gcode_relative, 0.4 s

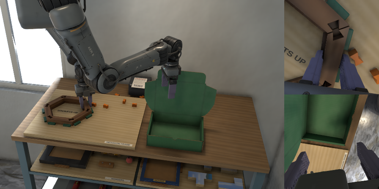R 463 13 271, 0 0 -100, 0 -100 0, 94. L 111 299 41, 0 0 -100, 99 15 0, 34. Base. Camera 64 -1164 1007, 20 83 -53, 98 -21 3

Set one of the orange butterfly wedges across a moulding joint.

T2 G91 G1 X13.8 Y-1.1 Z24.7 A0.0 B0.0 C-2.2 S39.9
